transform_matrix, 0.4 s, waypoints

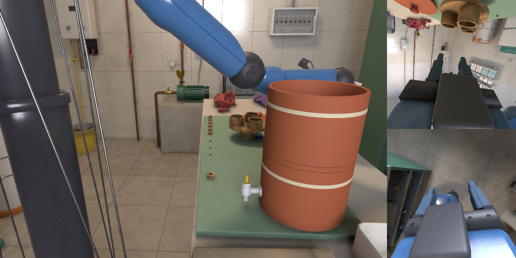R 428 -304 988, 34 -5 -94, -9 -100 2, 75. L 82 765 1010, -93 -3 -36, 3 -100 0, 38. Base. Camera 678 -61 1223, -76 55 -33, 59 81 -1
right matrix: 0.936 -0.088 0.340 0.428 -0.074 -0.996 -0.053 -0.304 0.343 0.025 -0.939 0.988; gripper: 0.075
left matrix: 0.358 0.032 -0.933 0.082 0.016 -0.999 -0.028 0.765 -0.934 -0.005 -0.358 1.010; gripper: 0.038
base: 0.000 0.000 0.000

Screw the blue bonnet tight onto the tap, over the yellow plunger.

right matrix: 0.936 -0.088 0.342 0.426 -0.074 -0.996 -0.057 -0.301 0.345 0.028 -0.938 0.892
left matrix: 0.361 0.033 -0.932 0.079 0.014 -0.999 -0.030 0.767 -0.932 -0.003 -0.361 0.912
